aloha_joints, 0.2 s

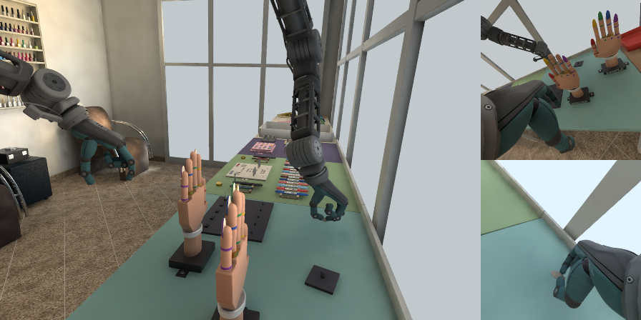R joints 10 48 -125 91 13 -58 -124, -127 -369 42, 8 10 -99, -62 -78 -13, 1, tips 17 34 107, 19 57 108, 6 44 65, -10 42 58. L joints 41 52 -106 117 72 -35 -60, 148 104 198, -5 -1 -100, 47 88 -4, 46, tips 16 -4 123, 16 -86 121, 6 -44 74, -10 -40 66. Torso joints 676. Camera -503 283 425, 72 -63 -28, -66 -75 2
[0.715, 0.913, -1.855, 2.036, 1.249, -0.619, -1.049, 0.48, 0.016, -0.004, 0.123, 0.016, -0.086, 0.121, 0.006, -0.044, 0.074, -0.010, -0.040, 0.066, 0.181, 0.836, -2.177, 1.580, 0.223, -1.015, -2.172, 0.01, 0.017, 0.034, 0.107, 0.019, 0.057, 0.108, 0.006, 0.044, 0.065, -0.010, 0.042, 0.058, 0.676]

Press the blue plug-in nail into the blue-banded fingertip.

[0.706, 0.848, -1.846, 1.986, 1.289, -0.633, -1.021, 0.32, 0.016, -0.015, 0.108, 0.016, -0.075, 0.108, 0.006, -0.044, 0.074, -0.010, -0.040, 0.066, 0.147, 0.903, -2.146, 1.670, -0.034, -1.011, -2.154, 0.00, 0.018, 0.039, 0.104, 0.019, 0.055, 0.106, 0.006, 0.044, 0.065, -0.010, 0.042, 0.058, 0.676]
